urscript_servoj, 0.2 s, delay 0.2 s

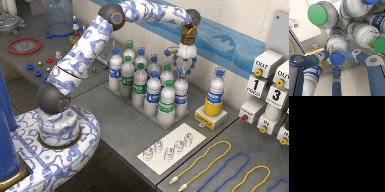R joints -4 45 -27 66 20 75 -62, 614 -105 232, -1 1 -100, 77 64 0, 34, tips 0 -25 147, 22 13 147, -21 12 147. Torso joints 581. Base. Camera -342 -814 1027, 56 55 -62, 72 -69 4
servoj([-0.0668, 0.7776, -0.4740, 1.1515, 0.3427, 1.3033, -1.0741])
rq_move(194)
set_thumb([0.000, -0.025, 0.147])
set_index([0.022, 0.013, 0.147])
set_middle([-0.021, 0.012, 0.147])
set_torso([0.581])
set_base([0.000, 0.000, 0.0000])

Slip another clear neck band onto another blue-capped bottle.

servoj([-0.0656, 0.7750, -0.4744, 1.1518, 0.3419, 1.3041, -1.0750])
rq_move(197)
set_index([0.022, 0.012, 0.147])
set_base([0.000, 0.000, -0.0001])
